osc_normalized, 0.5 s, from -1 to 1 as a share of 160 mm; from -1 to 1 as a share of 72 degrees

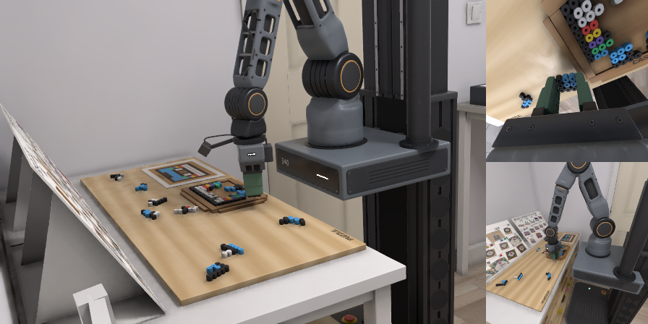R 335 79 841, 0 1 -100, -37 -93 -1, 29. Base. Camera 832 1145 1208, -40 -88 -25, -90 43 -8

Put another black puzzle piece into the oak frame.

[-0.086, -0.303, -0.068, -0.001, 0.003, 0.265, 0.52, 0.000, 0.000, 0.000]
